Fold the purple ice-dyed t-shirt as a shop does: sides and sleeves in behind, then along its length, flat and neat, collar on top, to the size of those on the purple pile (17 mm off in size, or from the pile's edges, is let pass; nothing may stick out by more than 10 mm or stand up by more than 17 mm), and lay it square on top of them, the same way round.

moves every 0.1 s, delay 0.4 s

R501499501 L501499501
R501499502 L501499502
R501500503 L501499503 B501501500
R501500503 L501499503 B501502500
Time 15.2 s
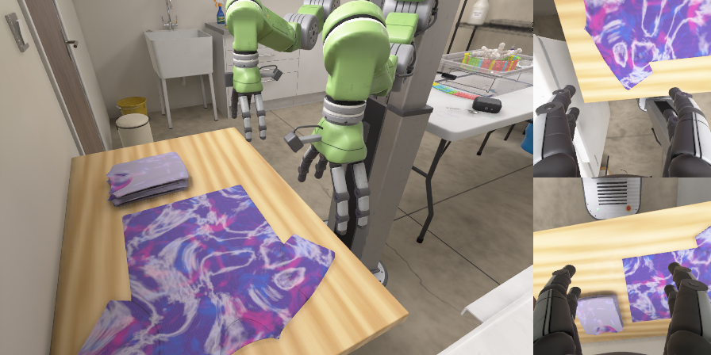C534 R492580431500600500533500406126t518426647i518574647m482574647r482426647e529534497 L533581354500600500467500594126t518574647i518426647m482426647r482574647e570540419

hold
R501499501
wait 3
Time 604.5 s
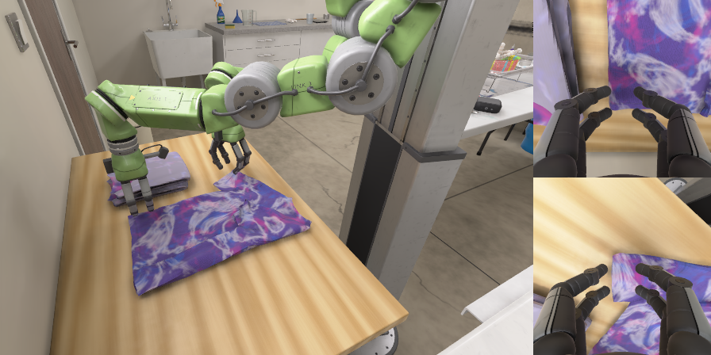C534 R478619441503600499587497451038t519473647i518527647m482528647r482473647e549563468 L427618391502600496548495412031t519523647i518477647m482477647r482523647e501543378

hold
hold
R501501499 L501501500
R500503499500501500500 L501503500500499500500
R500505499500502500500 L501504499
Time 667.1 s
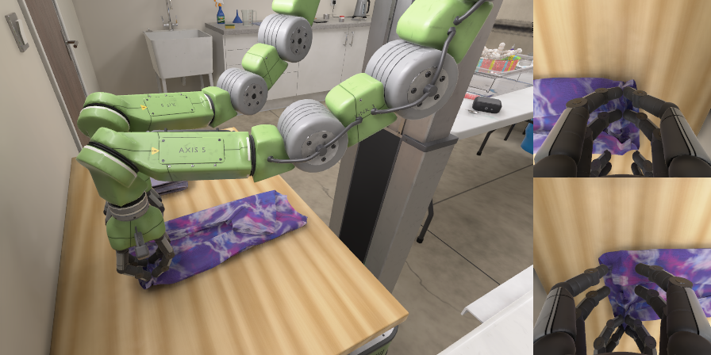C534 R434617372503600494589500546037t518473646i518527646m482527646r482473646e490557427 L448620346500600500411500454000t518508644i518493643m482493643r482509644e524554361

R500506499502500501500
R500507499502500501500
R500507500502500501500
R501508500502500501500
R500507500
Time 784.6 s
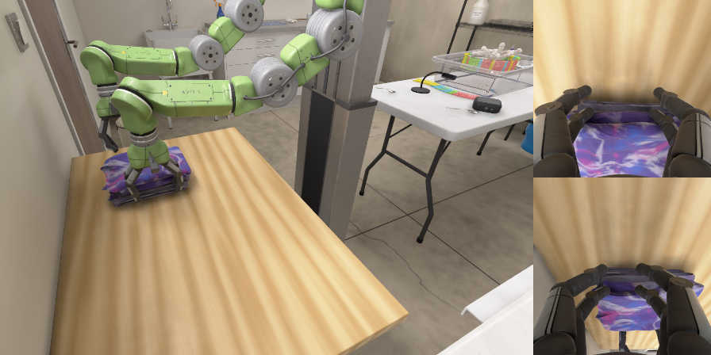C534 R394609453511597479589500546039t518472647i518528647m482527647r482473647e456550501 L432618408496600508411500454087t518552647i518449647m482448647r482552647e509551424

R507491488505500502500
R508492488505500503500
R508494488505500503500
R507496488504500502500
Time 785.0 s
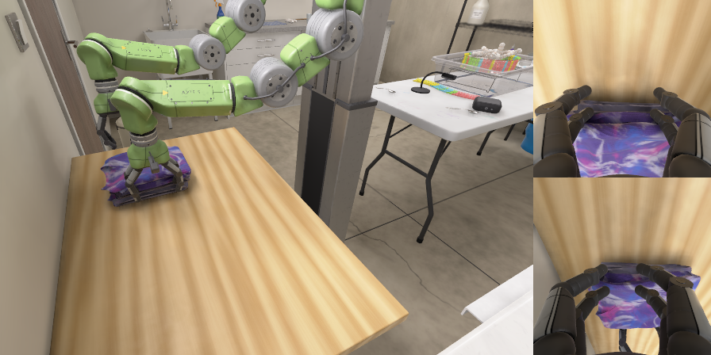C534 R395605450506599487589500546039t518472647i518528647m482527647r482473647e457549498 L432618408496600508411500454087t518552647i518449647m482448647r482552647e509551424

R507497489504500502500
R506498490
R505499492503500501500
hold
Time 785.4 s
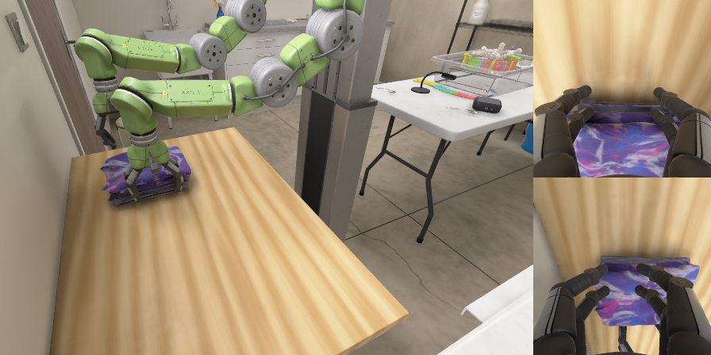C534 R398602445503600494589500546039t518472647i518528647m482527647r482473647e459548494 L432618408496600508411500454087t518552647i518449647m482448647r482552647e509551424

R502500499
hold
Lr500500499
hold
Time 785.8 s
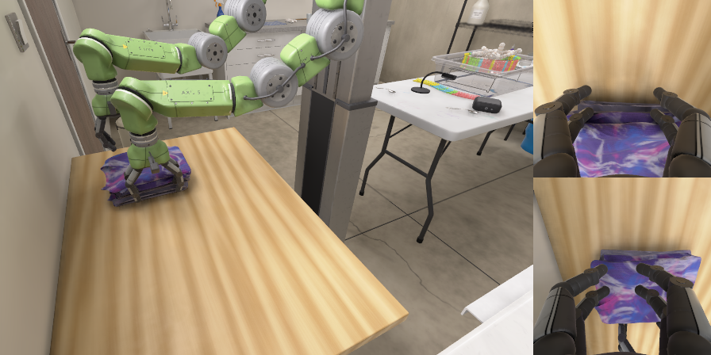C534 R400601441501600499589500546039t518472647i518528647m482527647r482473647e459547490 L432618408496600508411500454087t518552647i518449647m482448647r482552647e509551424

L502499499
L503499497
R501499501 L503498495r500500501
L503498495
L503499495
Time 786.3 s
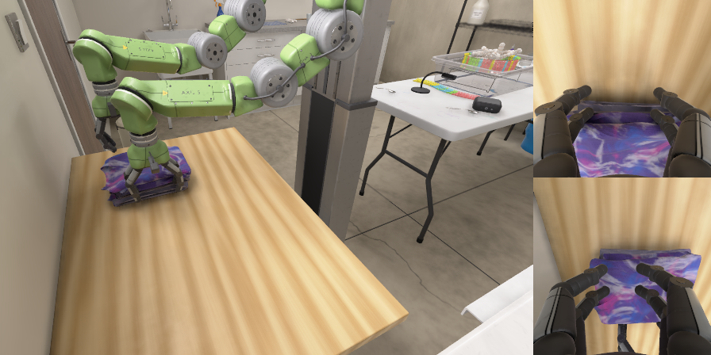C534 R400601440500600500589500546039t518472647i518528647m482527647r482473647e459546490 L432618408496600508411500454087t518552647i518449647m482448647r482552646e509551424

L504499495e499503498
L504499496e500503498
L503499496t500498500i500501500m500501500r500498500e499501498
L501498496501500500500t500496500i500505500m500506500r500494500e498499497
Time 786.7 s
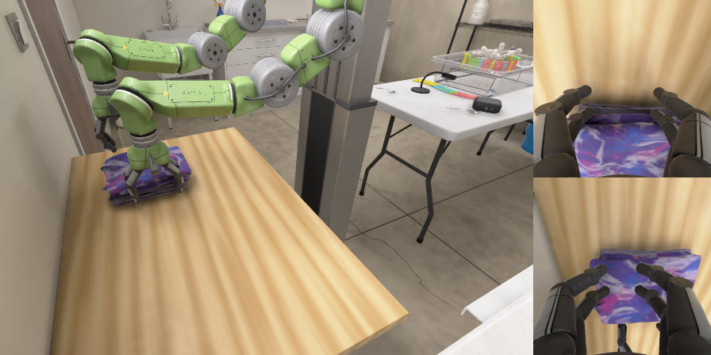C534 R400601441500600500589500546039t518472647i518528647m482527647r482473647e459547490 L433617406496600508411500454087t518552647i518449647m482448647r482553647e509551424

L500499497502500501500t500498500i500501500m500502500r500498500
L498499497503500501500t500497500i500505500m500505500r500495500
L497499497503500502500t500488499i500517499m500517499r500483499
L497498496503500502500t500497500i500504500m500504500r500496500
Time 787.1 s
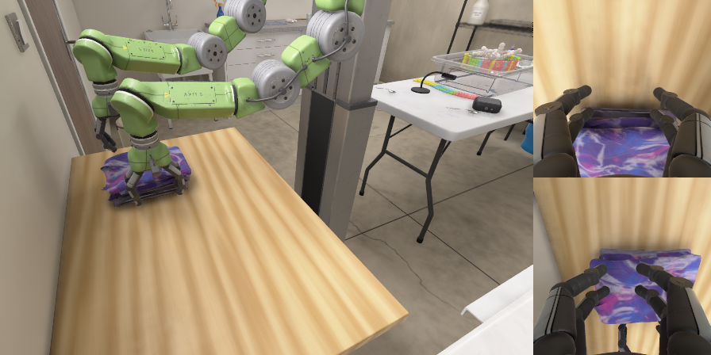C534 R400601441500600500589500546039t518472647i518528647m482527647r482473647e459547490 L434617404496600508411500454086t518551647i518449647m482449647r482552647e510552423

L497499496504500502500t500499500i500503500m500503500r500497500
L496498497504500502500t501500500
L496499498504500502500t500497500i500503500m500503500r500497500
L496499497504500502500t500495500
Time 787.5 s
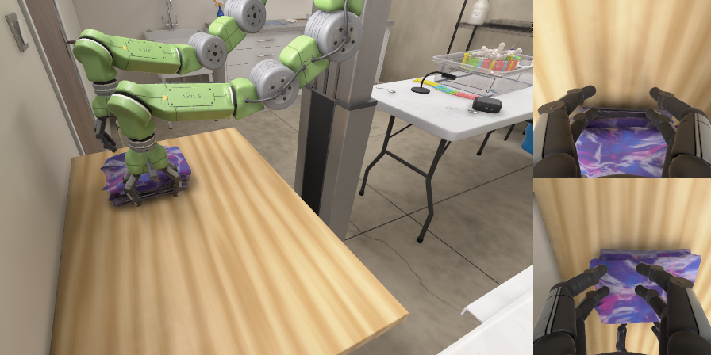C534 R400601441500600500589500546039t518472647i518528647m482527647r482473647e459547490 L433617402494599512411500454068t518543646i518459647m482459647r482541647e509551422

L495499497504500503500t500495500i500505500m500505500r500495500
L495498498504500503500t500495500i500505500m500504500r500495500
L495498499504500502500t500495500i500505500m500505500r500495500
L496499499504500502500t500495500i500505500m500504500r500495500
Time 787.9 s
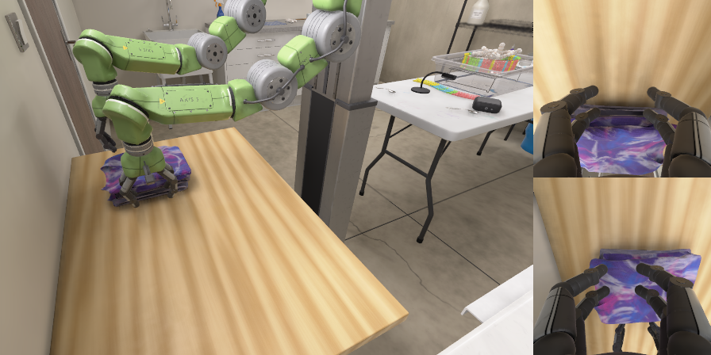C534 R400601441500600500589500546039t518472647i518528647m482527647r482473647e459547490 L431617401492598518411501454067t518542646i518459647m482460647r482541647e508551420

L496499500503500502500i500505499m500505499r500495499
L496498500503500502500t500488498i500518496m500518496r500482496
L497498500t500497500i500502500m500503500r500498500
L498500502501500501500t500490498i500513497m500513497r500487497
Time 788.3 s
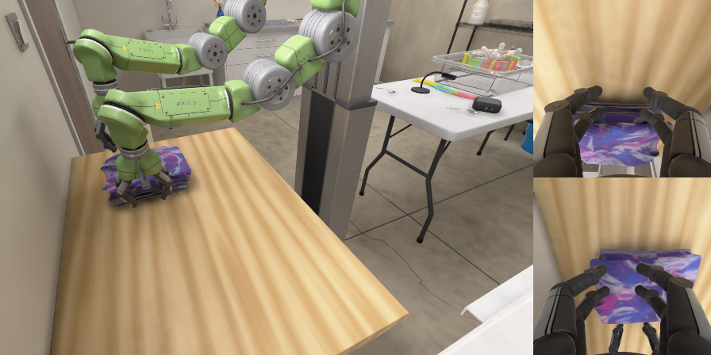C534 R400601440500600500589500546039t518472647i518528647m482527647r482473647e459547490 L428617400488596524411501454056t518536647i518465647m482465647r482535647e506550418

L498500505t500503501i500493502m500493502r500507502
L499500506
L499499506
L498500506
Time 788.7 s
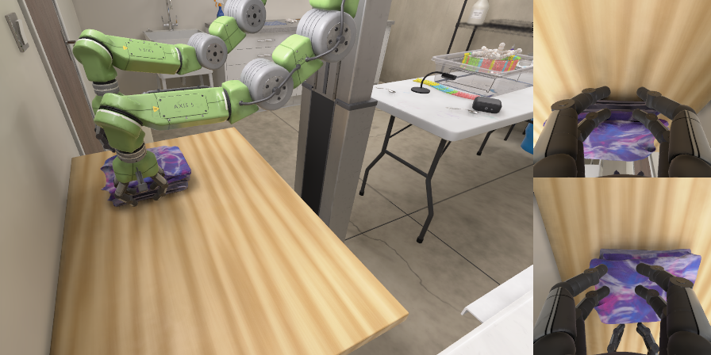C534 R400601440500600500589500546039t518472647i518528647m482527647r482473647e459547490 L427616400486595527411500454038t518528646i518475645m482475645r482525645e505550416

L498500506
L499500505
L499500505
L498500505
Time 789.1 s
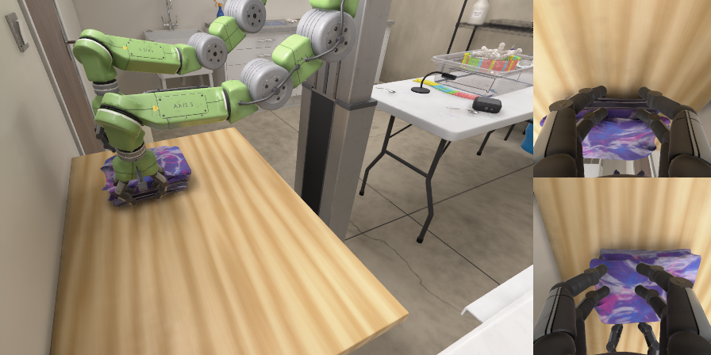C534 R400601441500600500589500546039t518472647i518528647m482527647r482473647e459547490 L426617402486595527411500454045t518530647i518470647m482470647r482530647e505550417

L498500506
L498499506
L499500506
L499500505
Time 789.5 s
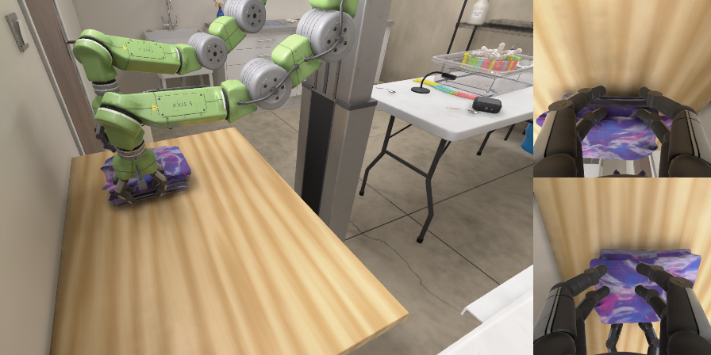C534 R400601440500600500589500546039t518472647i518528647m482527647r482473647e459547490 L425617404486595527411500454045t518530647i518469647m482469647r482531647e504550418

L499501505
L499501504
L499501504
L499502504
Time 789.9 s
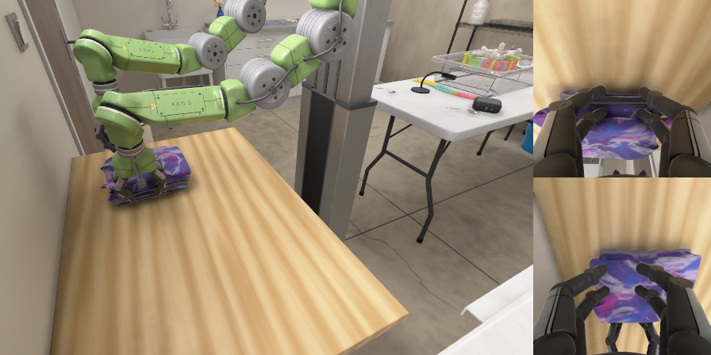C534 R400601440500600500589500546039t518472647i518528647m482527647r482473647e459547490 L424617406486595527411500454045t518530647i518469647m482469647r482531647e504550418

L500503503
L501504502
L501504502
hold
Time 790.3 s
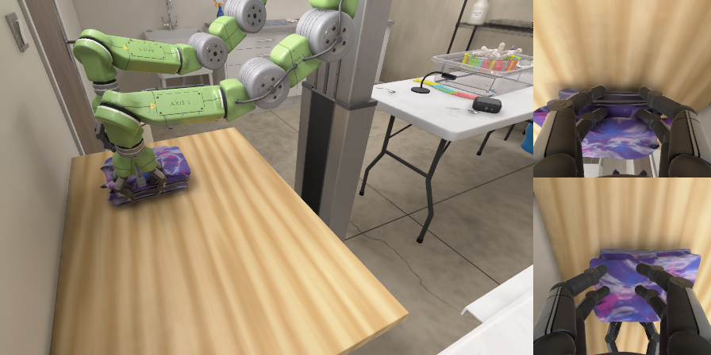C534 R400601440500600500589500546039t518472647i518528647m482527647r482473647e459547490 L423617407486595527411500454045t518530647i518469647m482469646r482531647e503550418

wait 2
L502502502
L502499501m500500501r500501500
L502497501
L502496500
L502495498500500500500
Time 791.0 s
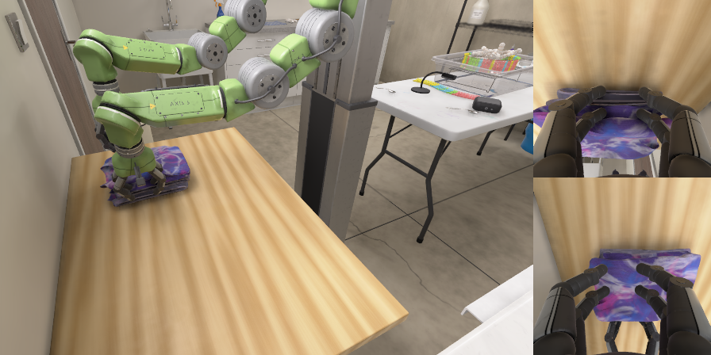C534 R400601441500600500589500546039t518472647i518528647m482527647r482473647e459547490 L423618407486595528411500454045t518530647i518469647m482469646r482530646e503549418

L503495496
L504496495
L504498495
L504498494
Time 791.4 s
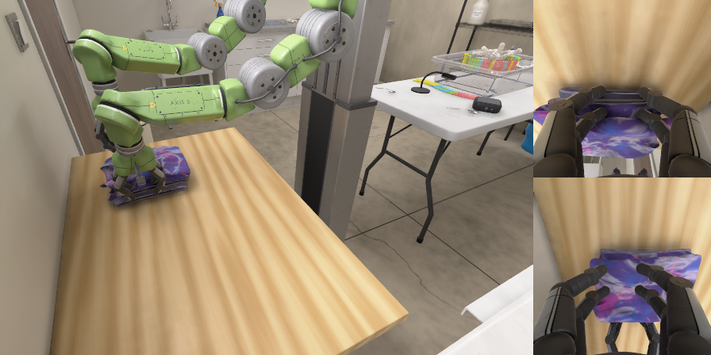C534 R400601441501600500589500546039t518472647i518528647m482527647r482473647e459547490 L423617407486595527411500454045t518530647i518469647m482469647r482531647e503550419

L504498493
L505497493
L505496494
L504494495499500499500
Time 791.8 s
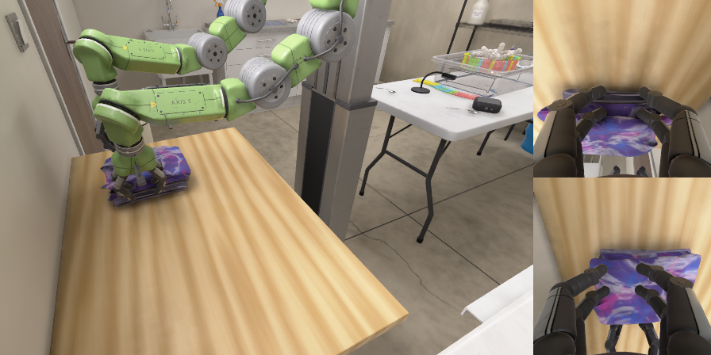C534 R400601441500600500589500546039t518472647i518528647m482527647r482473647e459547490 L424616405486595528411500454045t518530647i518469647m482469647r482531647e504549418

L502493497498500499500
L500492499496500498500
L500491500496500498500
L498488501496500498500
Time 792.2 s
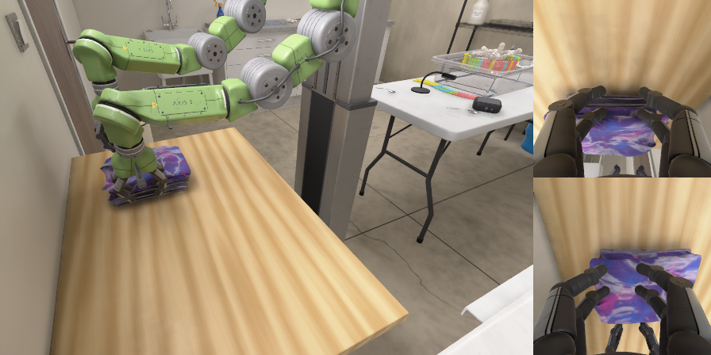C534 R400601440500600500589500546039t518472647i518528647m482527647r482473647e459547490 L426614402486595528411500454045t518530647i518469647m482469647r482531647e505549417

L497488502495500498500
L495488505495500498500
L494488507495500497500
L493488508495500497500
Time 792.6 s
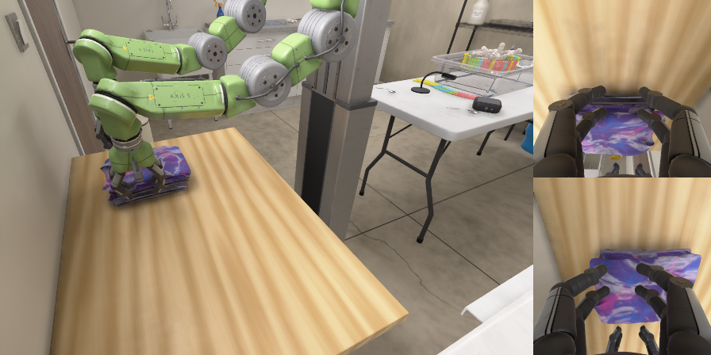C534 R400601441500600500589500546039t518472647i518528647m482527647r482473647e459547490 L426611401489597523411500454045t518530647i518469647m482469647r482531647e504548417

L491489509494500497500
L490490511494500497500
L491491512495500497500
L491492513495500498500
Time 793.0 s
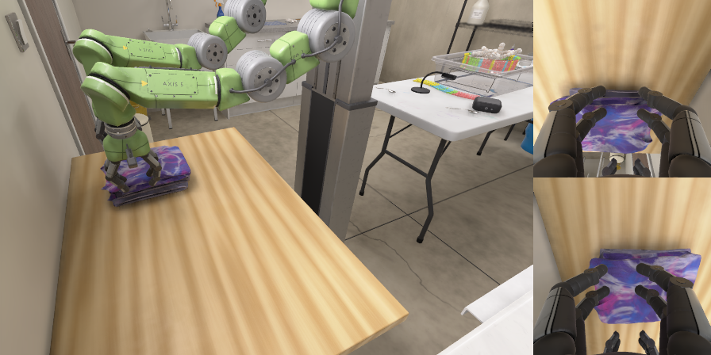C534 R400601440500600500589500546039t518472647i518528647m482527647r482473647e459547490 L423606402492598516411501454045t518530647i518469647m482469647r482531647e502546419

L491494513495500498500
L492496513496500498500
L494497513496500498500
L495498511496500499500
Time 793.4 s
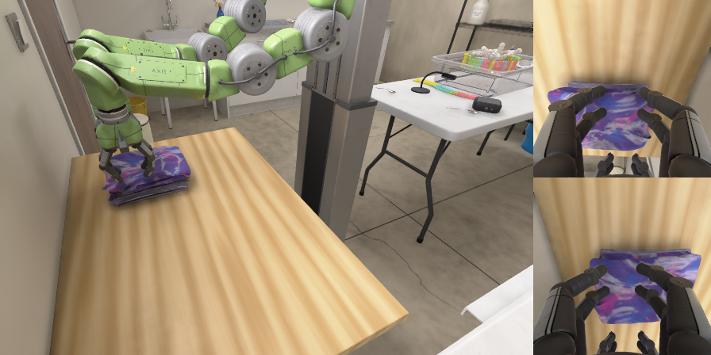C534 R400601441500600500589500546039t518472647i518528647m482527647r482473647e459547490 L419603406497600508411501454045t518530647i518469647m482469647r482531647e497543421

L497499509497500499500
L498499505
hold
hold
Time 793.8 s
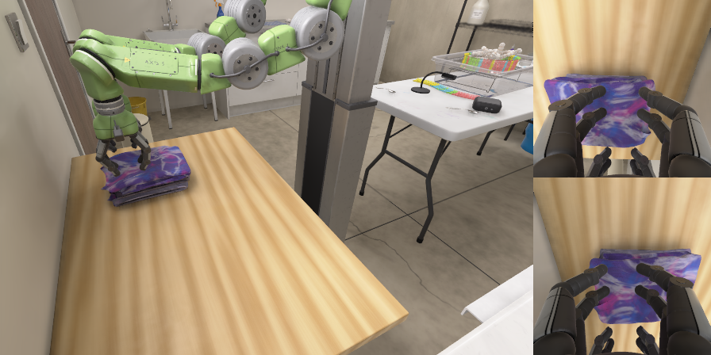C534 R400601441500600500589500546039t518472647i518528647m482527647r482473647e459547490 L416601411500600502411501454045t518530647i518469647m482469647r482531647e493540424

hold
hold
R502502500497500499500t500498500i500502500m500503500r500498500e499494502 L501502501503500501500e500495497
R502505498494500497500t500497500i500503500m500504500r500496500e499496505 L501505501506500503500
R502507498491500496500 L501507500509500505500
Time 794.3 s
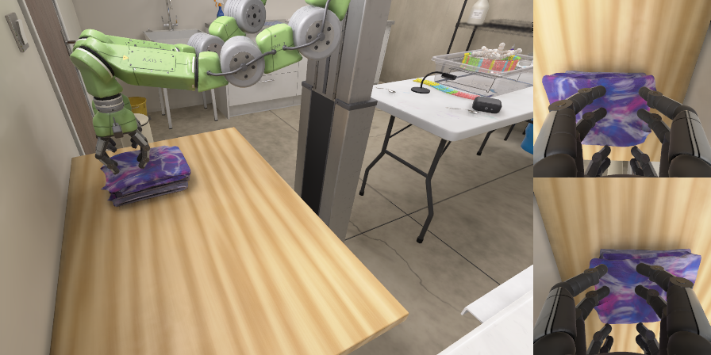C534 R400601441500600500589500546039t518472647i518528647m482527647r482473647e459547490 L415601413500600500411500454045t518530647i518469647m482469647r482531647e491540426

R503509498490500495500 L502509500510500505500
R503507497490500496500 L501507500509500505500
R502506498492500496500 L501507501508500504500
R502506499495500498500 L501508501505500503500
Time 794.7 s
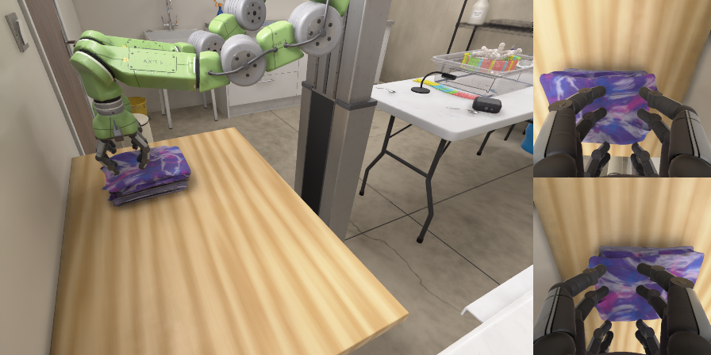C534 R400603440503600495589500546043t518470647i518530647m482530647r482471647e459546491 L414603413498600506411501454045t518530647i518469647m482469647r482531647e492539425

R501508500 L501508501
R501509500 L502508500
R501507500 L501507500
R501507501 L501508500
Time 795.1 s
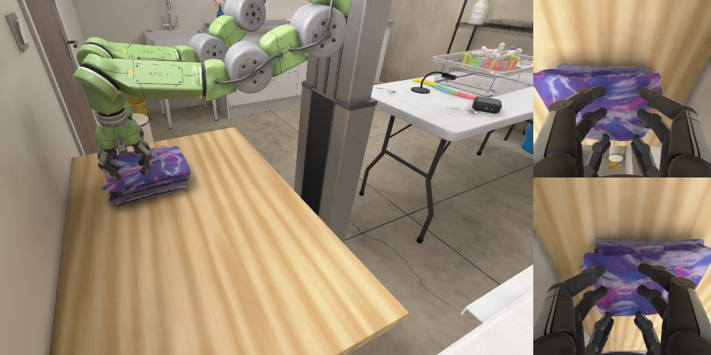C534 R401606438510598482589499546045t518469647i518531647m482531647r482469647e459548494 L414606413491598518411501454045t518530647i518469647m482469647r482531647e495542422

R501507501 L501507500
R501506501 L501506501
R502505500 L501505501
R501505500 L501504501
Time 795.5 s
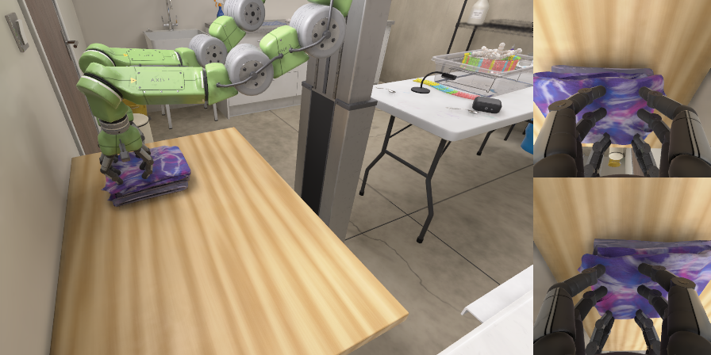C534 R401610438510598482589500546045t518469647i518531647m482531647r482469647e459549495 L414610414491598519411500454045t518530647i518469647m482469647r482531647e495543422

R501505501 L501504500
R501504501 L501504500t500501500
Rt500499500i500501500 L501504500
R501503500
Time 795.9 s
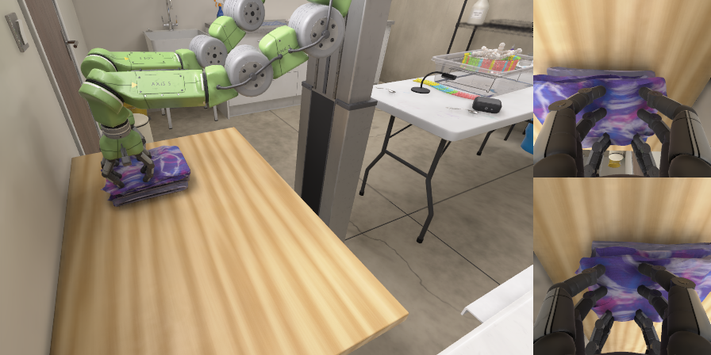C534 R401612438510598482589500546045t518469647i518531647m482531647r482469647e459549495 L414613414491598519411500454045t518530647i518469647m482469647r482531647e495544422

hold
hold
Ri500502500
L502503501t500502501
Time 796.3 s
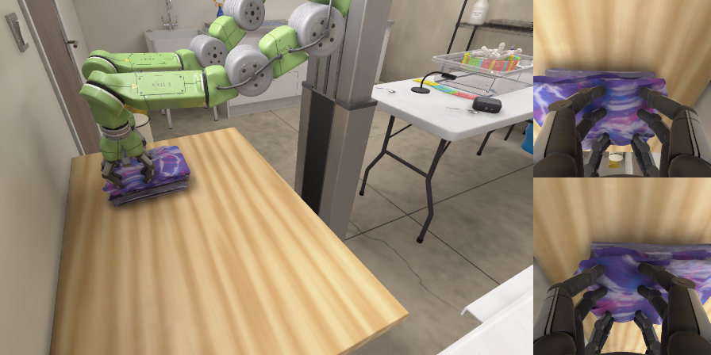C534 R401613438509598482589500546045t518469647i518530647m482531647r482469647e459549494 L414613414491598518411500454045t518530646i518469646m482469647r482531647e494544422

hold
hold
R501502501
Rt501498500i500502501 Lt500502500
hold
Lt500503500
Rt500498500
hold
L501503500t501502501i500499501
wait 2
Rt500499501
hold
Ri500503501 Lt500501500
hold
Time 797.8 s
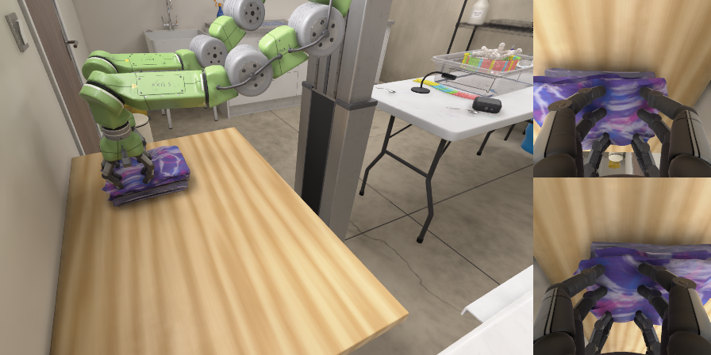C534 R401613438509598482589500546045t519469646i518531646m482531647r482469647e458549494 L414613413491598518411500454046t519531647i518469647m482469647r482531647e494544422

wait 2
Rt500498501 Lt499502500
hold
R501499501 L502500501
R501496501 L502497501t500501501
R501492500 L501493501
R501489500i500502501 L501490501i500498500
R502488501 L502488501
R504489502t500501499i500499500 L504488501t500499500i500500499
R505490503i500498499 L505489502t500499499
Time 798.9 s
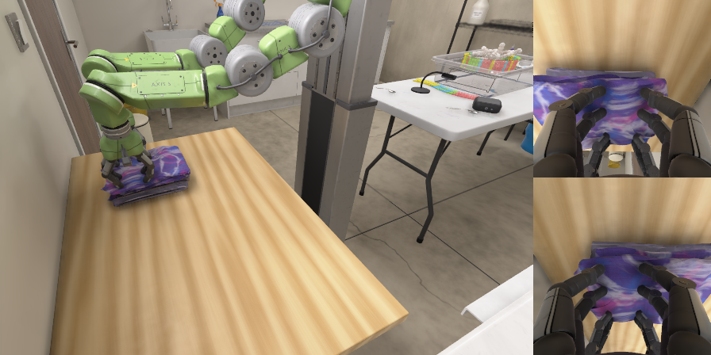C534 R401612438509598482589500546047t519468647i518532647m482531647r482469647e459549494 L414613414491598518411500454047t518532647i518469647m482469647r482531647e495544422

R506491503 L507492503i500501500
R508493504 L507494504
R509496505 L509496505
R509498505 L509498505
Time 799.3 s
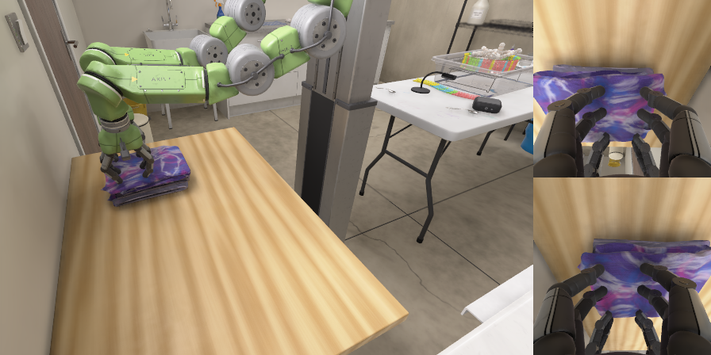C534 R402608438509598482589500546049t519468647i518533648m482531647r482469647e459549495 L415608414491598518411500454048t518532647i518468647m482469647r482531647e496543422

R509500504 L510500505
R509502504 L509502504
R508504504 L507504504
R506507503 L505507503
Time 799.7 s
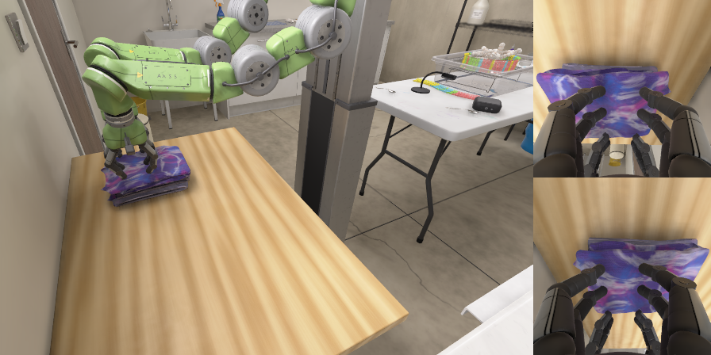C534 R405606440509598481589500546046t519469647i518531647m482531647r482469647e462550496 L418606415490598518411500454047t518531646i518469647m482469647r482531647e498544423

R504510502 L504509502
R502510501 L503510501
R501508500 L502509501
R501506500 L501506501
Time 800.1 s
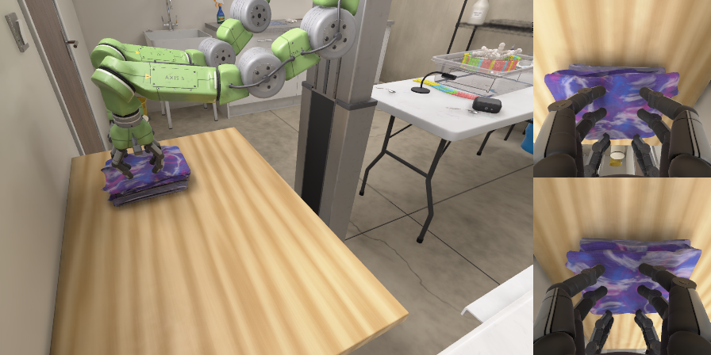C534 R408607442509598482589500546046t519469647i518531647m482531647r482469647e464552498 L421608417491598518411500454047t518531646i518469647m482469647r482531647e502545424

R501505501 L501505500
R501505501 L501505500
R501505501 L501505500
R501504500 L501504501
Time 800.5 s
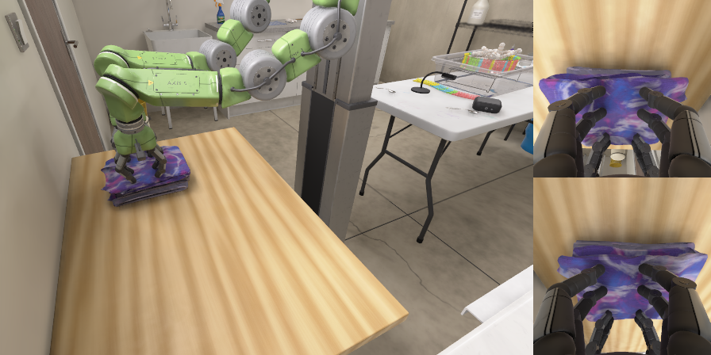C534 R408611442510598482589500546046t519469647i518531647m482531647r482469647e465553499 L422611417491598519411500454047t518531646i518469647m482469647r482531647e503547424

R501503500 L501504501
R501503500
Lm500500499
Lt501499501
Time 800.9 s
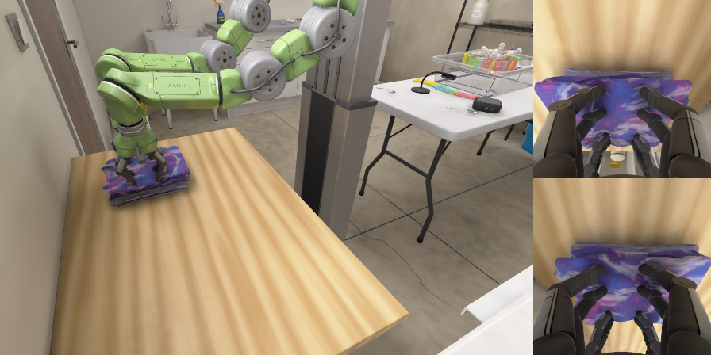C534 R408613442509598482589500546046t519469646i518531646m482531647r482469647e465553499 L421613417491598518411500454046t518531646i518469647m482469647r482531647e502547424

L501503500
Ri500500501
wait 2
Rt500500501 Li500499501
Lt500501500
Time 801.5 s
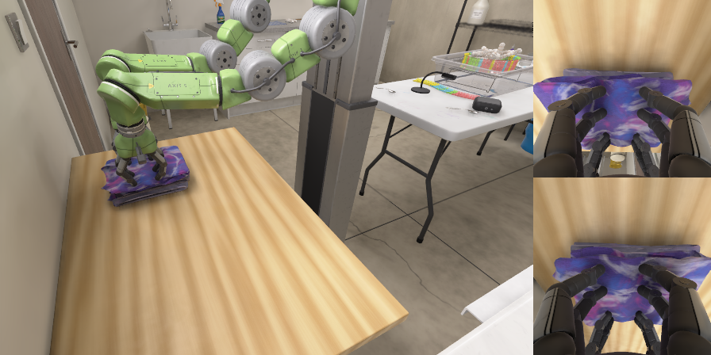C534 R408613442509598482589500546046t519469646i518531646m482531647r482469647e465553499 L421614417491598518411500454045t519530647i518469646m482469646r482531647e502547424

hold
Ri500499500
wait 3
R501499501 L502500501t499501499
R501495501 L502496501
R501492500t500500499 L502493501
R501489500 L501490500i500499500
R502488500 L501488500t500500501
R502488501i500501500 L501488501t501498500i500505499m500503500r500496499
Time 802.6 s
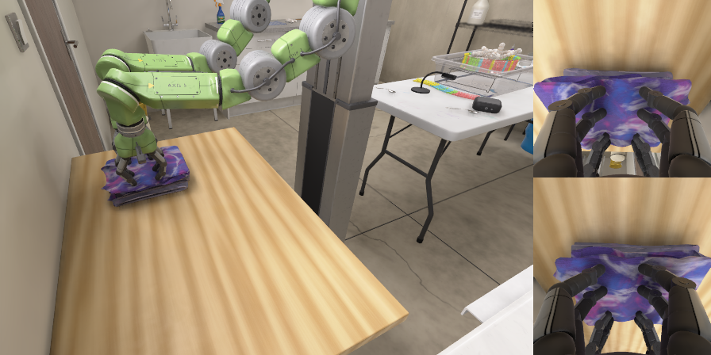C534 R408613442509598482589500546045t519469647i518531647m482531647r482469647e465553499 L421613417491598518411500454046t518531646i518469647m482469646r482531647e502547424

R501490501501500500500 L502490501499500499500t501494499i500511497m500509498r500490498
R501491501502500501500 L501491501498500499500t501500500i500500499m500500501r500500501
R502492501504500502500 L501491501496500498500t500501501i500497501r500503501
R503492501504500502500 L503492502495500498500m500495501
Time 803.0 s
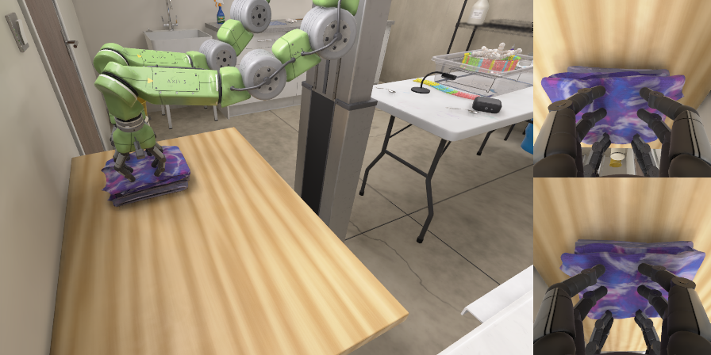C534 R408609442509598482589500546045t519469646i518530647m482531647r482469647e465553499 L421609417491598518411500454047t518532646i518469647m482469646r482531647e503546424

R505492503505500502500 L505491503495500497500i500497501
R506492504505500503500 L507491503495500497500
R508493506505500503500 L509493504495500497500
R509494507505500502500 L510494504495500498500
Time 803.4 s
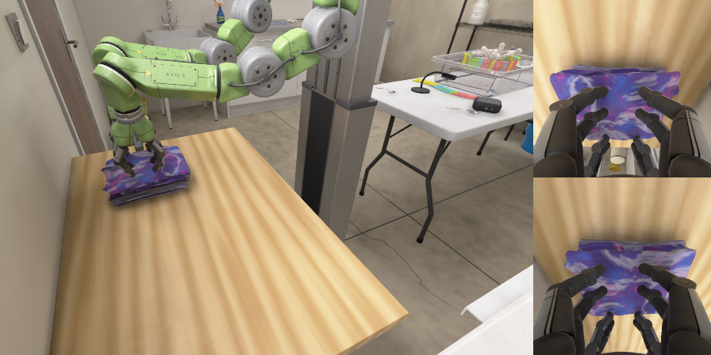C534 R409606442508599485589500546046t519469646i518531647m482531647r482469647e465552498 L422606417493599515411500454043t519530647i518471646m482471647r482529647e502545425

R510496508506499502500 L511496505495500498500
R510497508505500502500 L511497505495500498500
R510498507504500502500 L511498505496501497500
R509499507504500502500 L510498504497500498500
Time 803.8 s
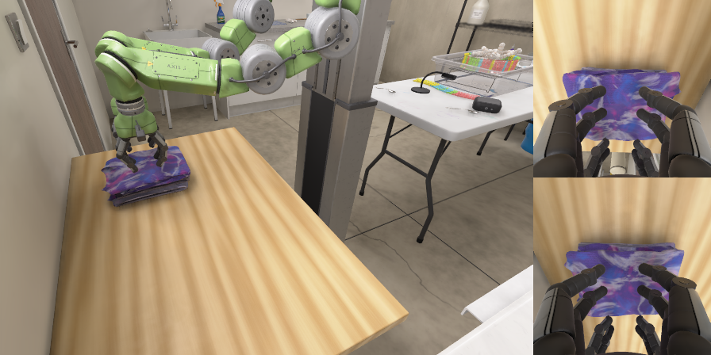C534 R411603444504600492589500546046t519469646i518531647m482531647r482469647e468552498 L425603419497600508411501454045t519531647i518469647m482469646r482531647e503544427

hold
L503500501
hold
hold
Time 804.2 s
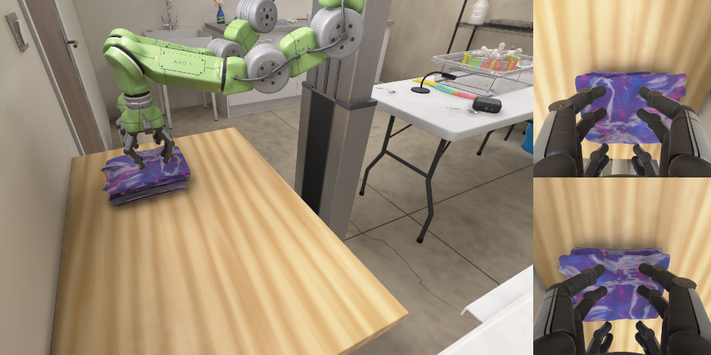C534 R415602447501600498589500546046t519469646i518531647m482531647r482469647e471552499 L429602420500600501411500454045t519531647i518469647m482469646r482531647e505544429

R502500501t500502501i500497500m500497500r500503500 L501500501t500497500i500503500m500502500r500497500
R503501501t500503500i500494499m500494499r500506499 L502500502t500495499i500506499m500506499r500494499
R504502502t500512497i500481495m500481494r500519495 L504501504t500486496i500519495m500519495r500481495
R505502502t500504500i500496500m500496500r500504500 L505502504t500496500i500504500m500503500r500496500
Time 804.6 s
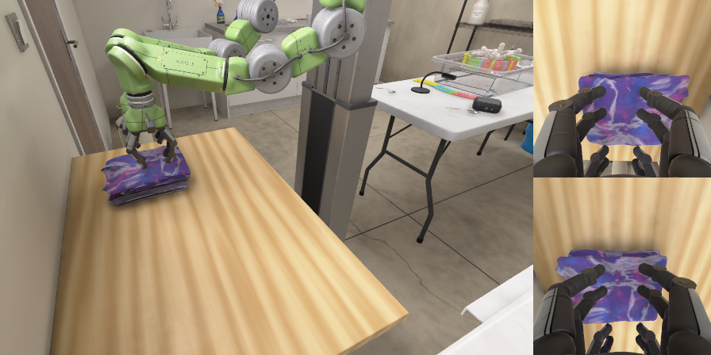C534 R415602448500600500589500546046t519469646i518531647m482531647r482469647e472553499 L430602420500600500411500454045t519531647i518469647m482469646r482531647e506545430

R507503502t500504501i500497501m500497501r500503501 L505503505t500497501i500503501m500502501r500497501
R507503502t500501502i500500503m500500503r500500503 L505503505t500498500i500503500m500503500r500497500
R508504503t500504501i500497501r500503501 L506504505t500487496i500518494m500519494r500482494
R507504503t500505500i500495500m500495500r500505500 L506504505t500497501i500503501m500502501r500497501
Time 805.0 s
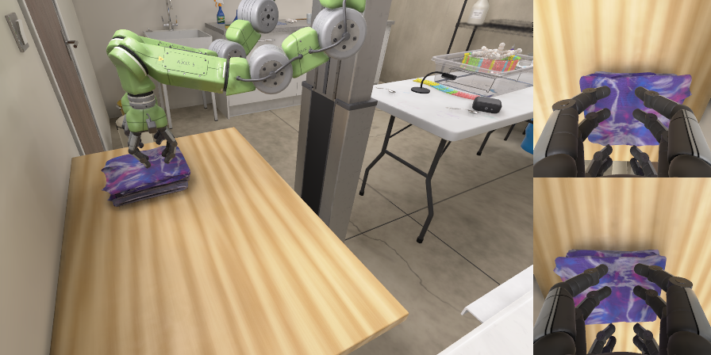C534 R416602448500600500589500546029t519476645i518521644m482520644r482479645e472553499 L431602421500600500411500454026t519522645i518480645m482479644r482521645e507545430

R508505503t500506500i500495500m500495500r500505500 L506505506t500499501i500500502m500500502r500500502
R507505502t500506498i500491497m500491497r500509497 L506505506i500496503m500495503r500504503
R507505502t500514495i500481492m500480492r500520492 L506506505t500492497i500512496m500512496r500488496
R506505502t500501500i500500501m500500501r500500501 L504505504t500499500i500502500m500502500r500498500
